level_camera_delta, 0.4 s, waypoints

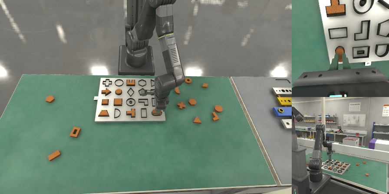R 121 802 502, -1 100 -1, -5 1 100, 12. Base. Camera 853, 6 80 59, 100 -7 0

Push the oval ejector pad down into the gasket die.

R501502497500500500499 B500500500
